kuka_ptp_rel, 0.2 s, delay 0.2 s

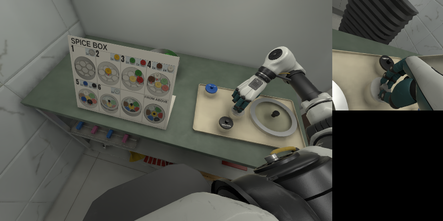R joints 7 66 64 -78 111 53, 300 -473 61, -4 13 -99, -29 95 14, 9, tips 15 33 124, 24 59 126, 6 56 126, -10 41 65, -22 39 59. Torso joints 287. Base. Camera 97 -33 591, 48 -22 -85, -37 -93 3

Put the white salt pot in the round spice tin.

PTP_REL {A1 -0.34, A2 0.98, A3 0.83, A4 1.28, A5 -0.01, A6 0.75}
GRIP(0.0)
SET_thumb({thumb_x -0.1, thumb_y 2.2, thumb_z -0.1})
SET_middle({middle_x 0.0, middle_y -1.4, middle_z 0.5})
